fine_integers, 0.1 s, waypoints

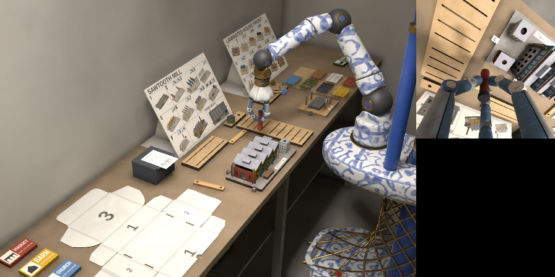R 459 178 104, 0 -1 -100, 0 100 -1, 12, tips 0 -15 146, 10 6 146, -12 7 146. Base. Camera -356 1882 1180, 45 -72 -53, -85 -52 -1
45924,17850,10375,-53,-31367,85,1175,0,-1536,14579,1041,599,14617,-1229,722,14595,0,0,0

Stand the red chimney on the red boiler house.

41794,21032,10442,-135,-31458,71,35,0,-349,13949,-468,-296,13712,171,-278,13696,23,54,1
